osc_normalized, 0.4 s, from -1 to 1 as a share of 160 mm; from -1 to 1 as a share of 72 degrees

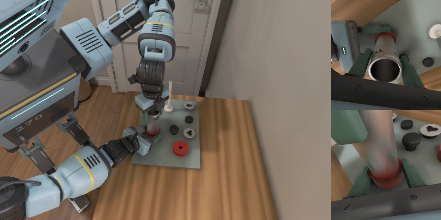R 412 255 30, -3 90 -43, 100 3 0, 58. L 411 258 130, 1 0 -100, 16 99 0, 56. Base. Camera 727 -85 733, -38 51 -77, 77 64 4

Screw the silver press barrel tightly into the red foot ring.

[0.000, 0.000, 0.000, 0.000, 0.000, 0.000, 0.18, -0.002, 0.002, -0.002, 0.005, 0.000, -0.304, 0.37, 0.000, 0.000, 0.000]
